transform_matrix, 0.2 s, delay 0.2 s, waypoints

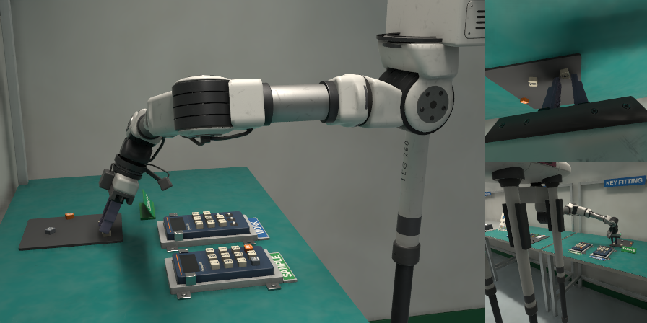R 727 -371 31, 42 -2 -91, 4 100 0, 21. Base. Camera 844 863 508, -32 -91 -27, -94 33 0
matrix: -0.905 0.044 0.423 0.727 0.041 0.999 -0.016 -0.371 -0.423 0.003 -0.906 0.031; gripper: 0.021
base: 0.000 0.000 0.000

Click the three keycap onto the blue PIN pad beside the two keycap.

matrix: -0.905 0.044 0.423 0.727 0.040 0.999 -0.017 -0.371 -0.424 0.002 -0.906 0.027
base: 0.001 0.000 0.000
